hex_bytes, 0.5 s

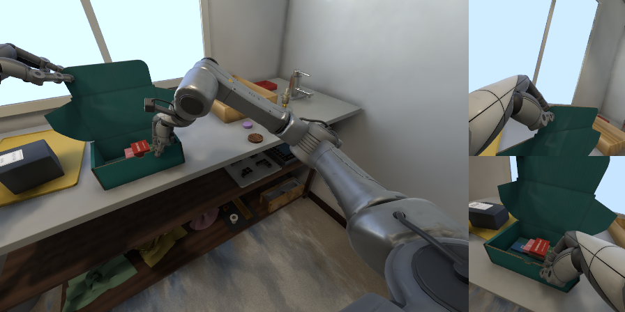R -218 322 427, -35 91 -22, -53 0 85, 0, tips 17 43 134, 19 55 134, 7 47 76, -11 44 67. L -397 126 464, 60 48 64, 48 42 -77, 0, tips 17 -43 133, 18 -56 136, 7 -47 76, -10 -43 67. Base. Head -22 38. Camera 394, 0 62 78, 100 0 0

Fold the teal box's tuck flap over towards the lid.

800800800800800800FFF80F80B7FD80280780F8018017C68008147C480B9067FAA4F806BD3FFF8008008008008008008017FE7B98007F37CC800800800800800
